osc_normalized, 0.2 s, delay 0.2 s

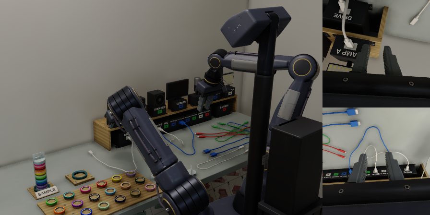R 406 -201 1049, 31 0 -95, 0 100 0, 32. L 692 55 946, 67 -13 -73, 4 99 -14, 25. Base. Camera -691 889 1593, 74 -58 -34, -62 -79 0

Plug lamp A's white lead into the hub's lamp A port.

[0.001, 0.003, 0.000, 0.000, 0.000, 0.000, 0.42, 0.100, 0.224, -0.147, -0.131, 0.009, -0.038, 0.55, 0.000, 0.000, 0.000]
